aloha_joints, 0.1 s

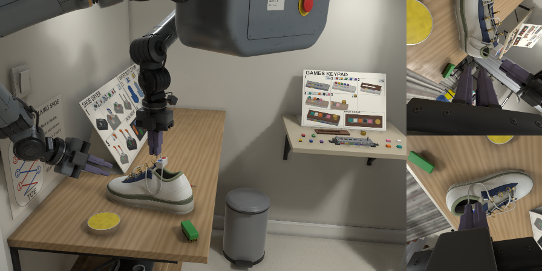R joints 81 -3 -120 102 -63 -14 75, 292 38 203, 0 0 -100, 88 48 0, 5. L joints 50 63 -102 98 -26 33 -53, 306 195 185, -14 -83 -54, 22 -55 80, 12. Torso joints 644. Base. Camera -542 642 648, 68 -64 -36, -68 -73 3
[0.877, 1.108, -1.772, 1.707, -0.459, 0.572, -0.924, 0.13, 1.417, -0.054, -2.089, 1.772, -1.102, -0.251, 1.313, 0.05, 0.644, 0.000, 0.000, 0.000]

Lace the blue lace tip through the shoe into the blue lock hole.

[0.877, 1.108, -1.772, 1.708, -0.459, 0.572, -0.924, 0.13, 1.423, -0.011, -2.099, 1.790, -1.086, -0.256, 1.282, 0.00, 0.644, 0.000, 0.000, 0.000]
